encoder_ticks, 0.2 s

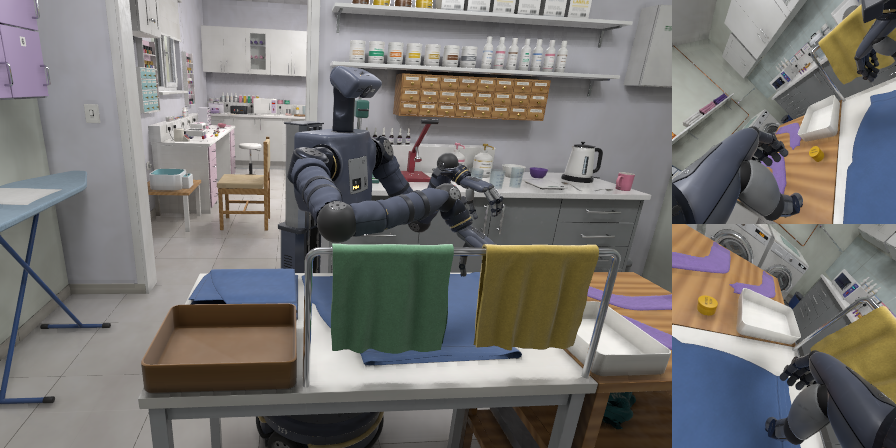R joints 74 44 -74 107 49 -78 58, 583 -167 159, 0 -3 -100, 100 6 0, 54, tips 15 11 124, 21 81 126, 4 81 125, -12 81 122, -27 83 109. L joints 27 20 -10 136 23 -95 13, 509 169 235, 38 -7 -92, -88 28 -38, 54, tips 15 -12 124, 21 -81 126, 4 -80 125, -12 -81 122, -27 -83 109. Torso joints 682. Base. Camera 791 -1235 614, -50 81 -31, 85 53 4
2890,2552,1202,3267,2601,1158,2707,54,15,11,124,21,81,126,4,81,125,-12,81,122,-27,83,109,2350,2279,1931,3595,2313,968,2191,54,15,-12,124,21,-81,126,4,-80,125,-12,-81,122,-27,-83,109,682,0,0,2048

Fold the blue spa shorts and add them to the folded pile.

2881,2545,1195,3246,2587,1170,2698,47,15,16,124,21,78,125,4,80,125,-12,80,122,-27,82,109,2343,2301,1956,3567,2408,993,2133,46,15,-17,124,21,-78,125,4,-79,125,-12,-80,122,-27,-82,109,681,0,0,2048
